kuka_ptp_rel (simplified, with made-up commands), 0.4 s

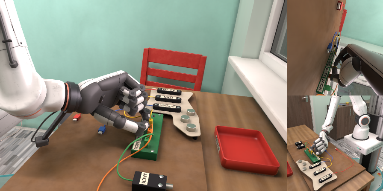R joints 27 20 142 -49 -81 -31, 579 -11 816, 92 1 -39, 2 100 8, 0, tips 23 50 155, 27 79 158, 9 64 89, -14 61 79, -31 60 72. Torso joints 397. Base. Camera 622 -515 1106, -12 91 -40, 99 15 6

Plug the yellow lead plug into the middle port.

SET_thumb({thumb_x -0.5, thumb_y 0.1, thumb_z 0.8})
SET_index({index_x -0.4, index_y 0.8, index_z 0.0})
